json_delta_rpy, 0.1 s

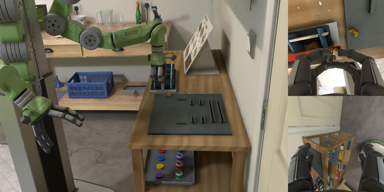R 334 -313 129, 56 22 -80, -73 -32 -60, 126, tips 18 -74 147, 18 74 147, -18 74 147, -18 -74 147. L 416 339 62, 0 -1 -100, 10 -99 1, 9, tips 18 11 130, 18 -14 130, -18 -6 129, -18 5 129. Base. Camera 937 -977 640, -38 82 -42, 92 39 -6

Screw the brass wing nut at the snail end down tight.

{"left": {"position": {"x": -0.6, "y": 0.0, "z": 0.7}, "rotation": {"roll": -0.1, "pitch": -0.1, "yaw": -2.1}, "grip": 0.00}}
